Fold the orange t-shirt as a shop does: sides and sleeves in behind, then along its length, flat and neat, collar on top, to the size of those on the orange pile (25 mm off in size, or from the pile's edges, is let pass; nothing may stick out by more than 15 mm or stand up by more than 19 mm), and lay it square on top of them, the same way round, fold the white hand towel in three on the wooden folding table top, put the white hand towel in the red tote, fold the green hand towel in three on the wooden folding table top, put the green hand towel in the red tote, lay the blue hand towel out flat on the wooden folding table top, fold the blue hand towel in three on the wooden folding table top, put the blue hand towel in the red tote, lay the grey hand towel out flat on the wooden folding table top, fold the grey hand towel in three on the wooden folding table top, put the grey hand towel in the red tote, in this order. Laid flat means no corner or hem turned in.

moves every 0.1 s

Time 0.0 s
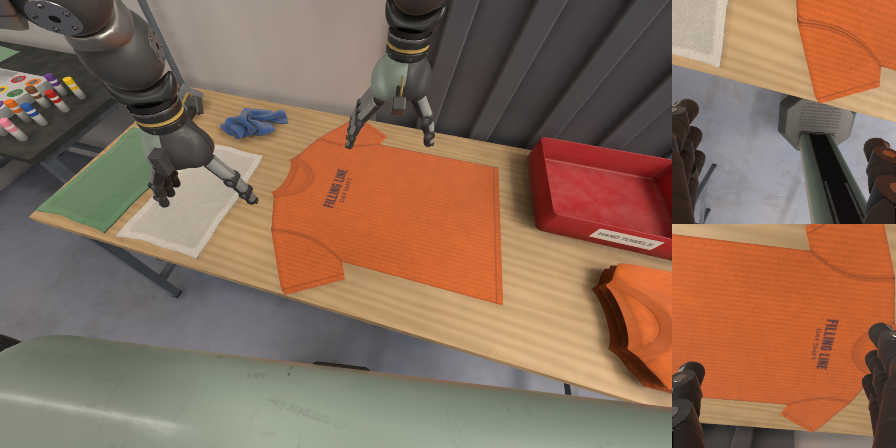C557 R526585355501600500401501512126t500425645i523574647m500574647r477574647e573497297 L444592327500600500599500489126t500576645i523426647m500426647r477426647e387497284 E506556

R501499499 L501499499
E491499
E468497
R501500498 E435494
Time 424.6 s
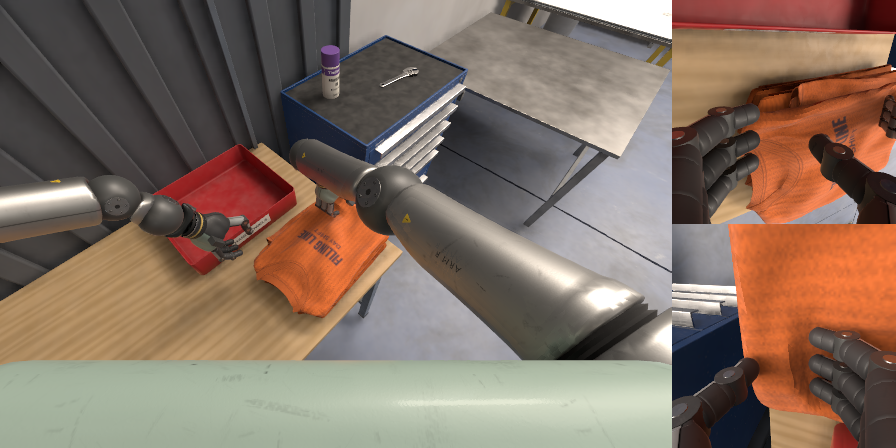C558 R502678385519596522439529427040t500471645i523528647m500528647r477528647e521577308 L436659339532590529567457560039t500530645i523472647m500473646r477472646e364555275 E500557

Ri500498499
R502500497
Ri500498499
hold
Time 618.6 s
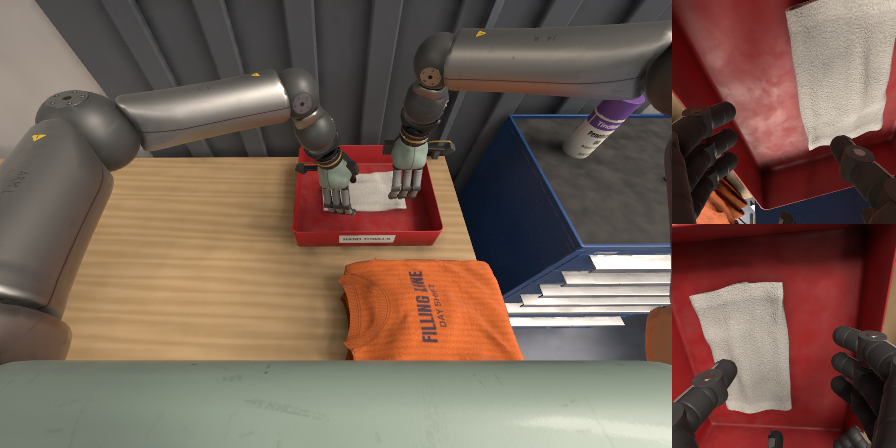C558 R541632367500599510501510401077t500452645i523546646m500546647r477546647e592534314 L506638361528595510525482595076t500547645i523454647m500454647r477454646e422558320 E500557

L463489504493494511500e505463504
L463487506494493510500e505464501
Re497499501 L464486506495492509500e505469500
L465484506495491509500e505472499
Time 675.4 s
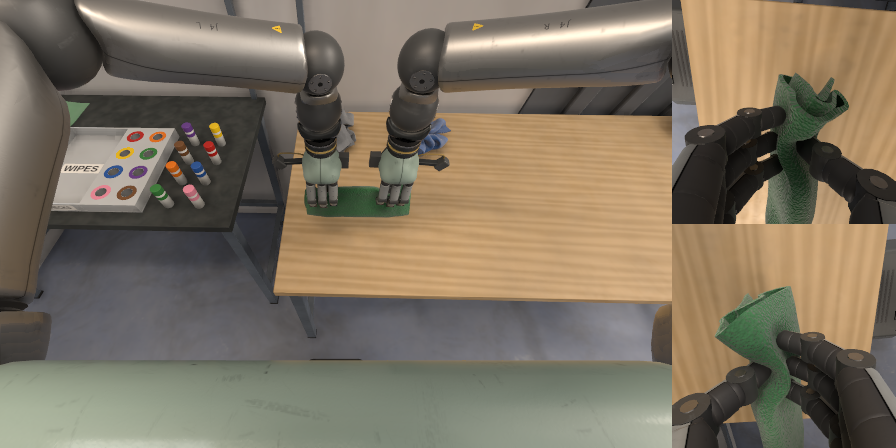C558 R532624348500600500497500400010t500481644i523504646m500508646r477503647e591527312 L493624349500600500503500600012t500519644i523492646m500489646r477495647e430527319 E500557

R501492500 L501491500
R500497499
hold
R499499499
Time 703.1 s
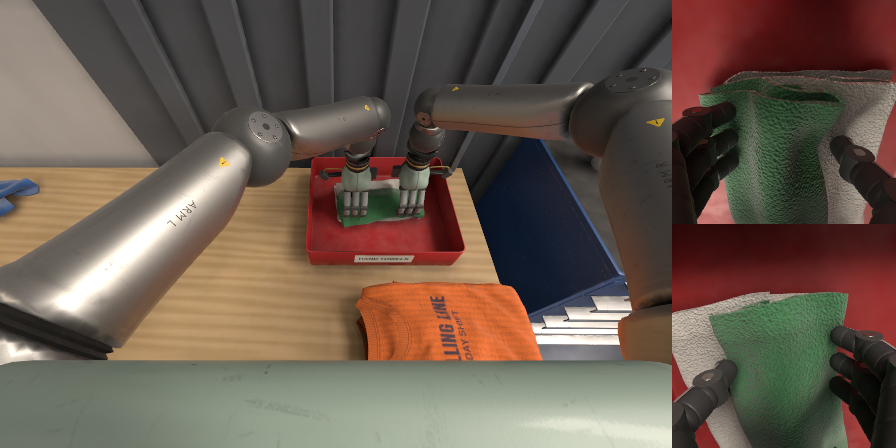C558 R552660373500600500500500400075t500453645i523545647m500545647r477545647e585550317 L513661373500600500500500600074t500547645i523454647m500455647r477455647e473560315 E500557

R499500501 L498500500
R499500501 L498501500
R499500501 L498501500
R499500501 L498500500i500501500
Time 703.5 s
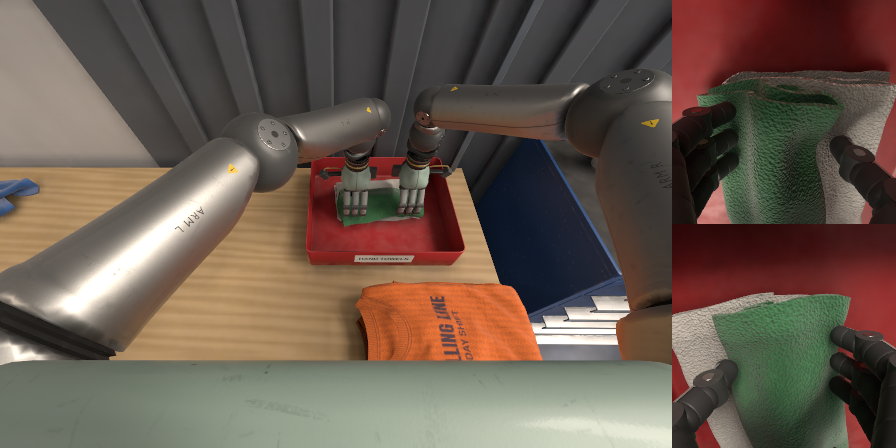C558 R552661374500600500500500400075t500453645i523545647m500545647r477545647e584551318 L513661374500600500500500600074t500547645i523454647m500455647r477455647e475562314 E500557

R499500501 L498500500
hold
R499500500
L498500498
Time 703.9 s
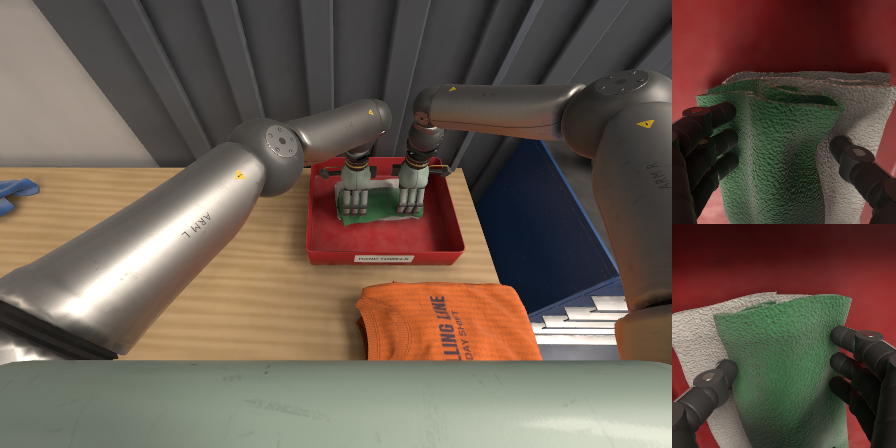C558 R551661375500600500500500400075t500453645i523545647m500545647r477545647e583551318 L513662375500600500500500600074t500547645i523454647m500455647r477455647e477563313 E500557

Li500502500
R500500499 L498500497
Ri500501499
hold
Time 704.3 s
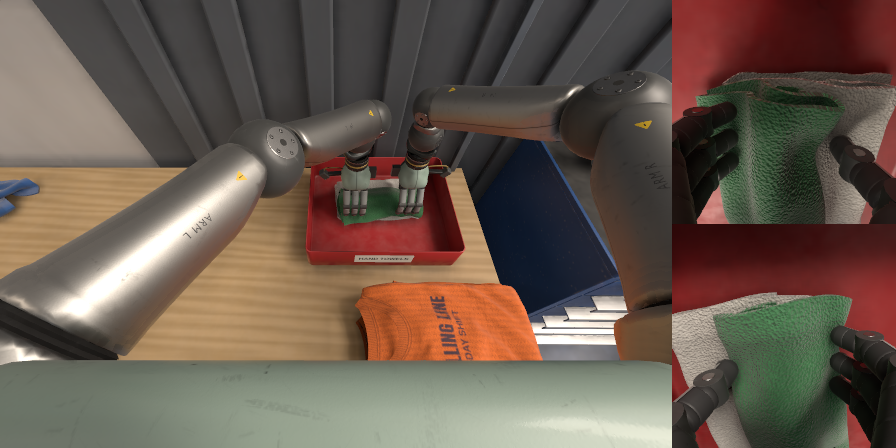C558 R552661375500600500500500400074t500453645i523545646m500545647r477545647e583552318 L513662375500600500500500600074t500547645i523455647m500455647r477455647e477563313 E500557

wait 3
Ri500499501
hold
hold
R499494499 L498494498m500499500
R499488499 L498488497
R499483498 L497483497
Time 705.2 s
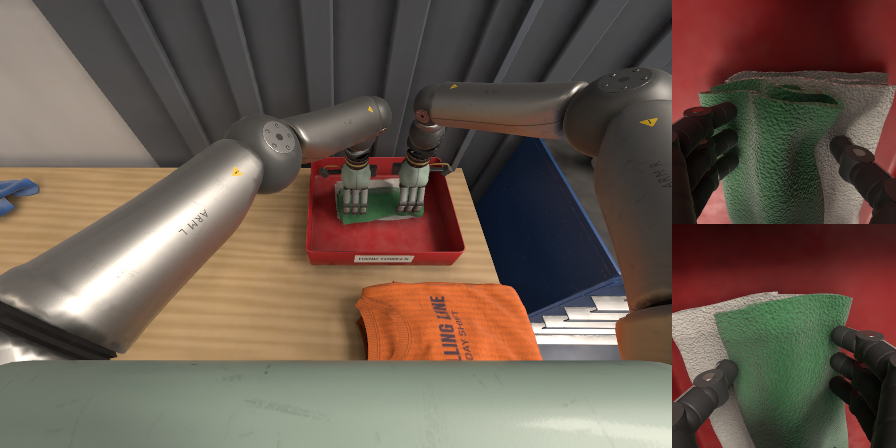C558 R552660375500600500500500400074t500453645i523545647m500545647r477545647e584550318 L513661375500600500500500600074t500547645i523455647m500455647r477455647e475561314 E500557

R499482496 L497481495
R501480495502500500500 L496480493502499500500i500499500
R502480493503500500500 L495480491503499500500m500501500
R503480491503500500500 L494479490504500499500
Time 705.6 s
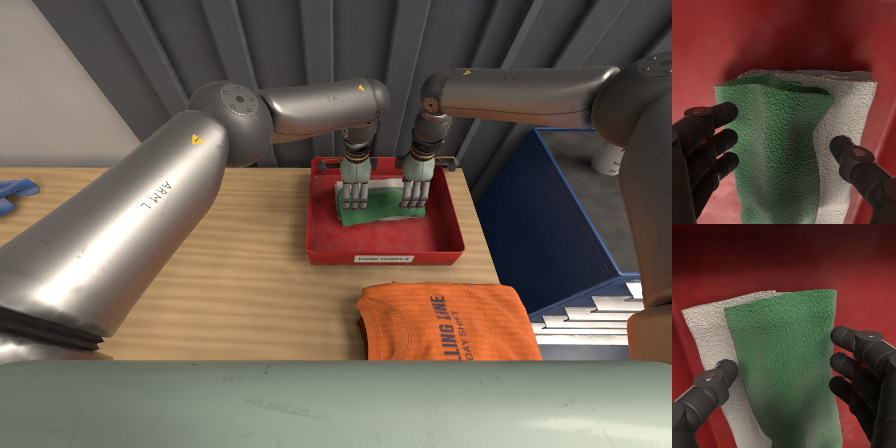C558 R552652373500600502500502400074t500453645i523545647m500545647r477545647e589545316 L512653374500600502500498600075t500547645i523456647m500455647r477455647e466553318 E500557

R503481490503500500500 L495480489504500499500
R503482491504500500500 L495481489504500500500
R503484491504500500500 L495483489503500500500
R503486492503500500500 L495485491502500500500
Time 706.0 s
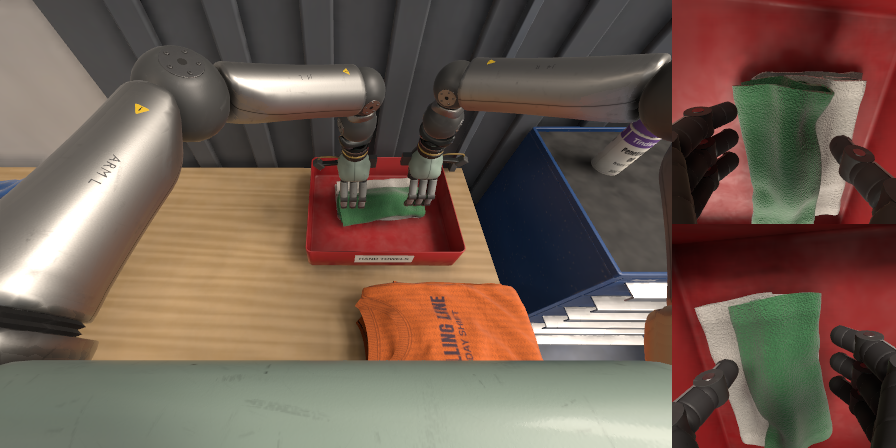C558 R554644370500600508500508400074t500453645i523545647m500545647r477545647e597540312 L510644369500600509500491600074t500547645i523455647m500455647r477455647e455546321 E500557

R502488493502500500500 L496487493502500500500
R500492496 L497492496
hold
hold
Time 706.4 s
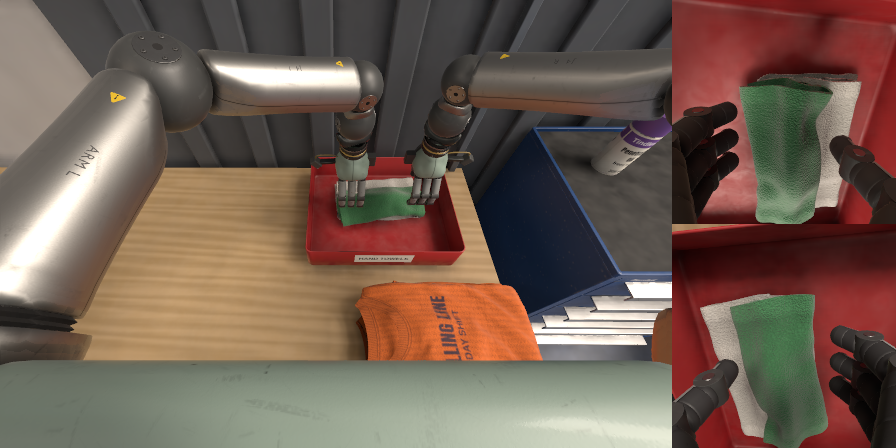C558 R555640368500599510500510401074t500453645i523545647m500545647r477545647e599538311 L509641368500599511500489599074t500547645i523455647m500455647r477455647e452543322 E500557

hold
R499504501t500502500i500499500m500499500r500498500 L501504501t500498500i500502500m500502500r500502500
R499508504499500500500t500505500i500495500m500495500r500495500 L502508503t500495500i500505500m500505500r500505500
R499512506t500509500i500492500m500492500r500491500 L503512504t500492500i500509500m500508500r500509500
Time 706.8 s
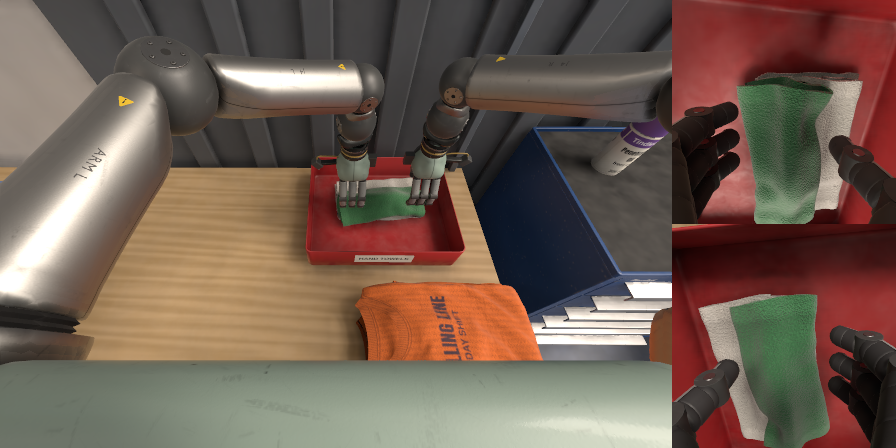C558 R555643369500600509500509400072t500455645i523544647m500544647r477543647e598539312 L510643369500599510499490599071t500545645i523457647m500457647r477457647e453545321 E500557

R498513508498500500500t500511500i500490500m500489500r500490500 L503514506501501500500t500489500i500510500m500505500r500510500
R498515509498500500500t500505500i500495500m500495500r500495500 L504515506t500495500i500505500m500505500r500505500
R498515509498500500500t500505500i500495500m500495500r500496500 L504515506501500500500t500495500i500504500m500505500r500504500
R499516507t500504500i500498500 L504516506t500498500i500501500m500501500r500501500
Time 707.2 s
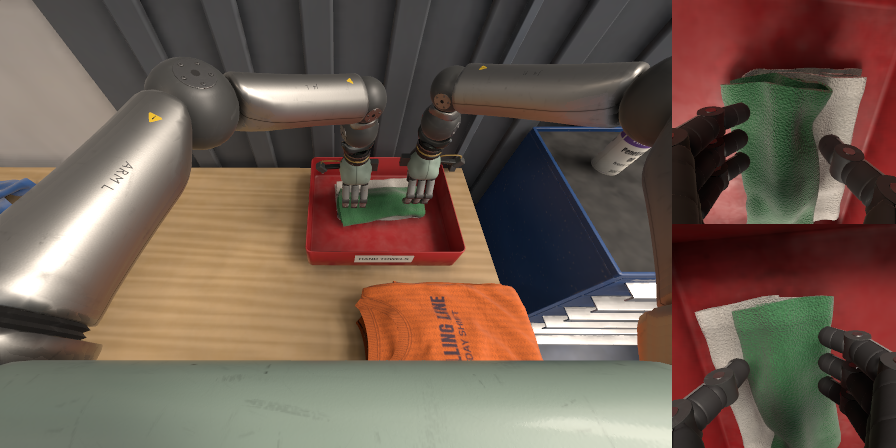C558 R554648373500600506500506400056t500463645i523536647m500536647r477535647e592544314 L512649371500599511500489599057t500538645i523465647m500463647r477465647e459550320 E500557

R499516506499500500500t500501500m500498500r500499500 L503516504501500500500t500493499i500504500m500503500r500504500
R499517504t500503500i500498500m500498500r500498500 L501516503t500498500i500501500r500501500
R499515503t500501500i500499500m500499500r500499500e488509505 L500516501t500495500i500503500m500504500r500503500
R498513501 L499513500t500501500i500499500m500501500r500500499
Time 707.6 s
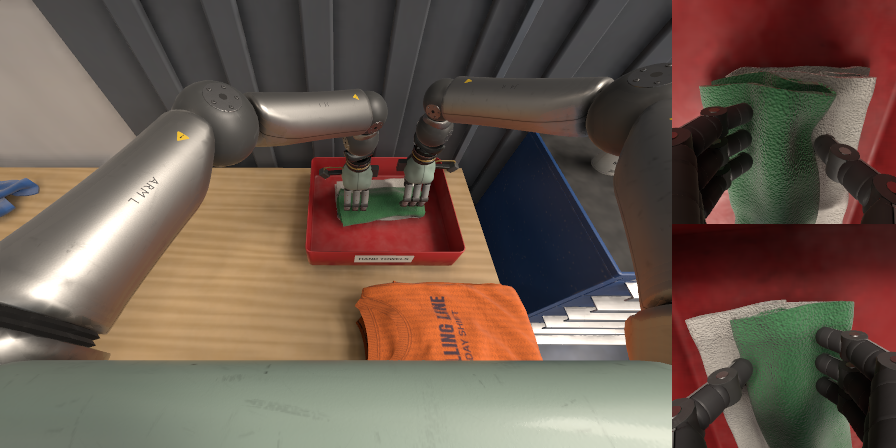C558 R554657376500600505500505400050t500465645i523533647m500533647r477533647e588549316 L513657374500599512500488599049t500533645i523467647m500467647r477467647e463555319 E500557

R499511500 L499511499i500499500r500499500
R499507499 L499506499i500499500r500499500
hold
L499500498
hold
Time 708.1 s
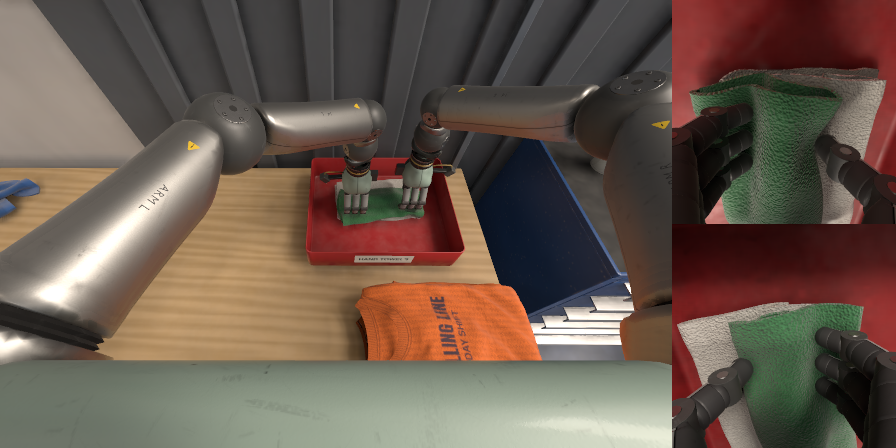C558 R554661377500600505500505400050t500466645i523533647m500533647r477533647e587551317 L514661374500599512500488599050t500535645i523467647m500467647r477467646e464558319 E500557

Rm500500499
Ri500500499
Rt500503500i500496500m500496500r500497500 Lt500497500i500503500m500504500r500503500
Rt500505500i500495500r500495500 Lt500495500i500505500m500505500r500505500
Rm500495500r500495500 Li500505500m500505500
Rt500505500i500495500m500495500r500495500 Lt500495500i500505500m500505500r500505500
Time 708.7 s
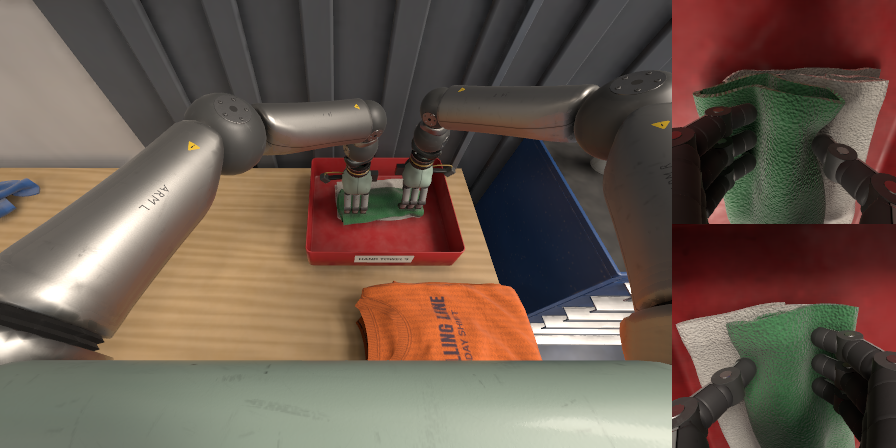C558 R554661376500600505500505400043t500469645i523529647m500529647r477529646e587551317 L514661374500599512500488599043t500531645i523471647m500471647r477471646e465558319 E500557

Rt500505500i500495500m500495500r500495500 Lt500495500i500505500m500505500r500505500
Rt500505500i500495500m500495500r500495500 Li500505500m500505500r500505500
Rt500505500i500495500m500495500r500495500 Lt500495500i500505500m500505500r500505500
Rt500505500i500495500m500495500r500495500 L499500499t500495500i500505500m500505500r500505500
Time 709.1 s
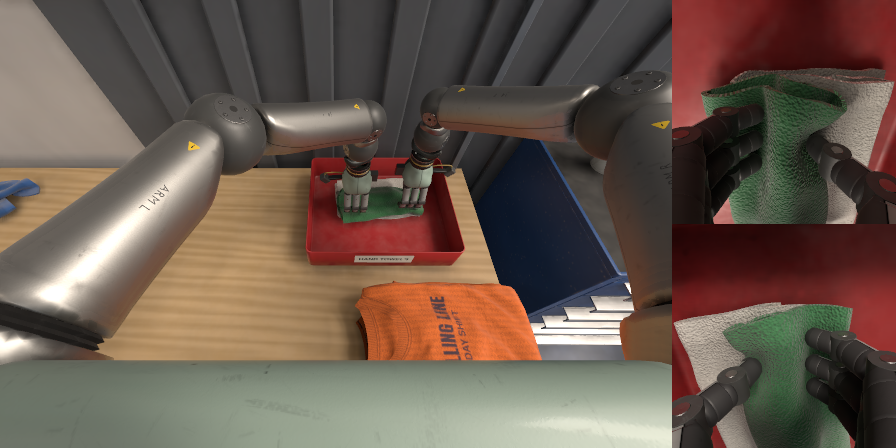C558 R554661376500600505500505400034t500473645i523525647m500524647r477525647e587551317 L514661374500599512500488599033t500527645i523476647m500476647r477476646e465558319 E500557

Rt500505500i500495500m500495500r500495500 Li500505500m500505500r500505500
Rt500506500i500494500m500495500r500495500 Lt500495500i500505500m500505500r500505500
Rt500506500i500494500m500495500r500495500 Li500505500m500506500r500505500
Rt500506500i500494500m500495500r500495500 Lt500495500i500505500m500506500r500505500
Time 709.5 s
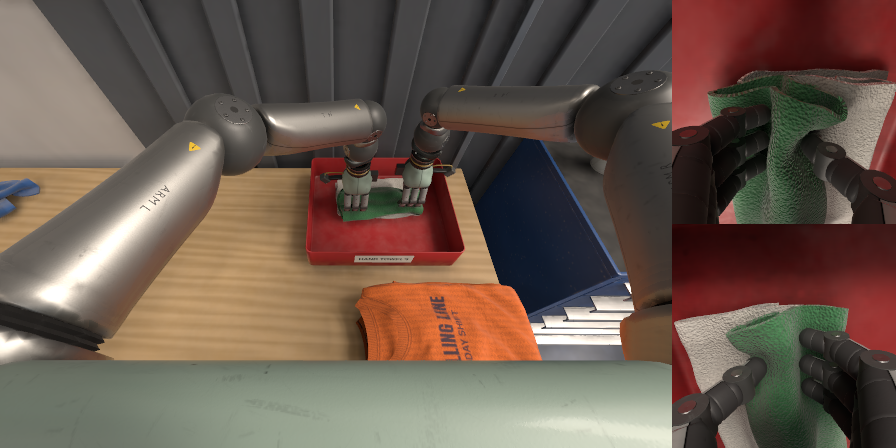C558 R554661376500600505500505400025t500477646i523520647m500519647r477520647e587551317 L514661374500599512500488599024t500523645i523481647m500481647r477481647e465558319 E500557

Rt500507500i500493500m500494500r500494500 Lt500495500i500505500m500506500r500505500
Rt500507499i500493499m500494499r500494499 L498500499t500495500i500506500m500507499r500505500
Rt500508499i500492499m500494499r500494499 Lt500494500i500506500m500507499r500506500
Rt500503499i500492499m500494500r500494500 Lt500498499i500506499m500508499r500506499
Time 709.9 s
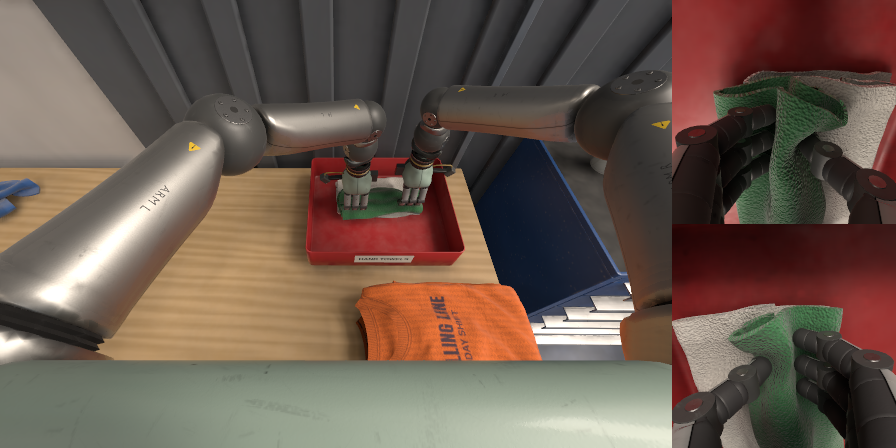C558 R554660377500600505500505400017t500481646i523515647m500516647r477516647e587551317 L514661374500599512500488599019t500521646i523486647m500485648r477485647e465558319 E500557

Ri500493499m500494500r500494500 Li500507499r500507499
Ri500492499m500493499r500494500 Li500507499m500508499r500507499
R500500499i500492499m500492499r500493499 Lm500508499
R500499499i500492499m500492499r500492499 Lt500497499i500507500m500508499r500506500
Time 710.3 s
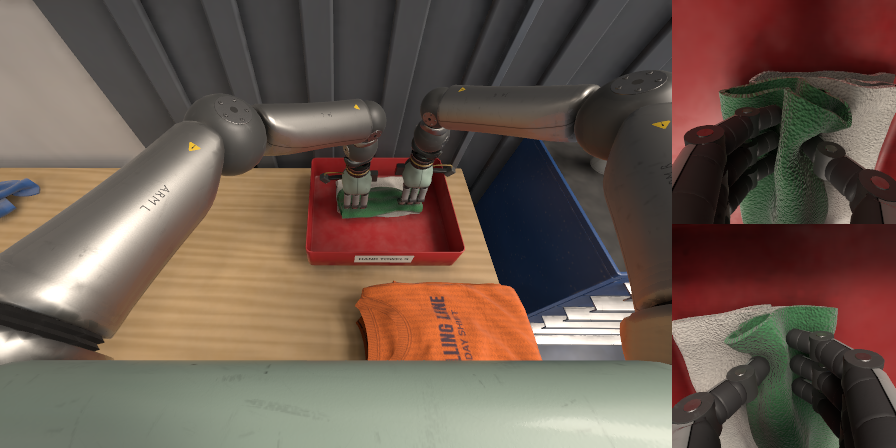C558 R554660377500600505500505400016t500479646i523511648m500512648r477512648e587551317 L514661374500599512500488599018t500524646i523490647m500488648r477489647e465558319 E500557

Ri500492499m500492499r500492499 Li500507499m500509498r500506499
R499500499i500492499m500491499r500492499 Li500507499m500504498r500507499
Rt500505498i500492498m500497498r500492498 Lt500496499i500508499r500507499
Ri500495498m500495498r500496498 Lt500496499r500507499
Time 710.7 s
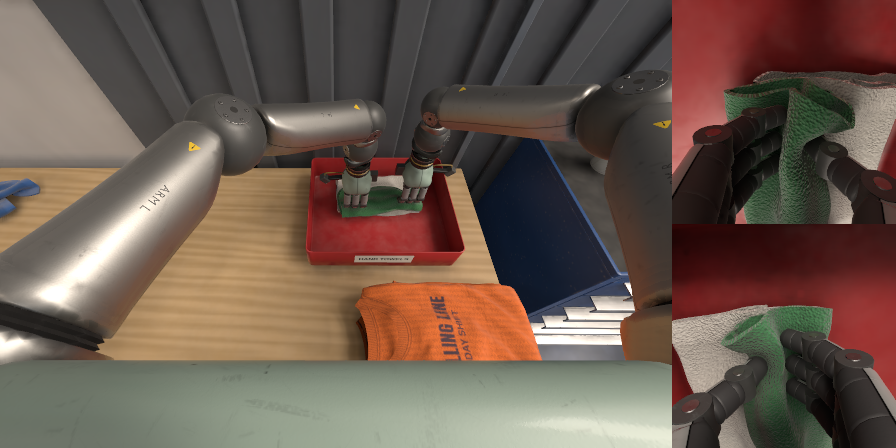C558 R554660376500600505500505400014t500477647i523506648m500508648r477507648e587551317 L514661374500599512500488599018t500526646i523494648m500491648r477494648e465558319 E500557

Rt500511496i500494497m500493497r500495497 Lt500491498i500505498m500507498r500504498
Rt500516495i500492496m500491497r500493497 Lt500486495i500506496m500509497r500506496
Rt500519493i500491495m500489495r500491496 Lt500481494i500508495m500511496r500508496
Ri500491496m500490496 Lt500482494
Lr500507497
R500499499
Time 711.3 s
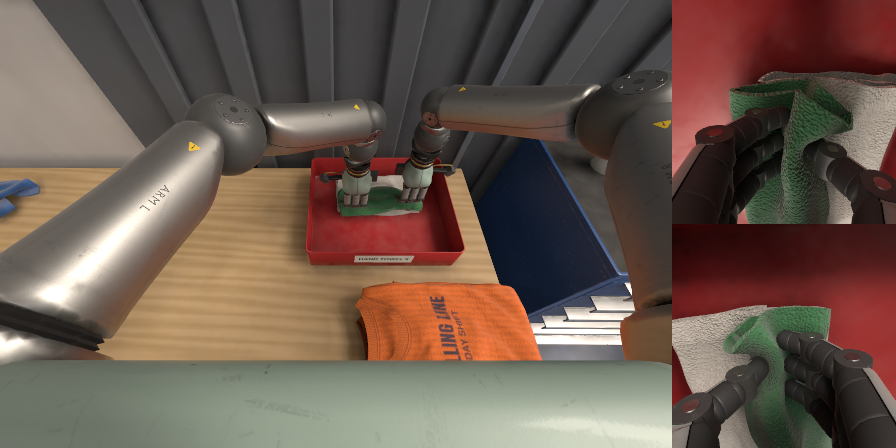C558 R554660376500600505500505400011t500479646i523504647m500507647r477505647e587551317 L514661374500599512500488599014t500525646i523496647m500493647r477496647e465558319 E500557

L499500499
R499500499
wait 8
R500499499
hold
